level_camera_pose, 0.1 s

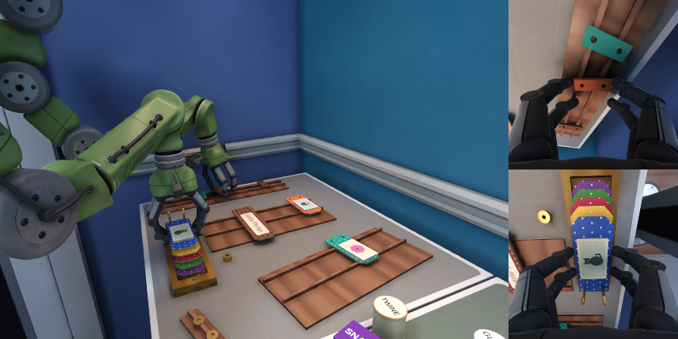R -178 328 599, 0 100 0, -93 0 -37, 53, tips 18 -35 146, 18 34 146, -18 34 146, -18 -35 147. L -122 357 926, 16 98 14, -64 0 77, 53, tips 18 34 147, 18 -35 147, -18 -31 146, -18 31 146. Base. Camera 386, -2 31 95, 100 5 0
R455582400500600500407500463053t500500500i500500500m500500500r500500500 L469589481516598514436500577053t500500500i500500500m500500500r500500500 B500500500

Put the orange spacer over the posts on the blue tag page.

R455582400500600500407500463056t500499500i500501500m500501500r500499500 L469586481516598514436500577050t500498500i500503500r500501500
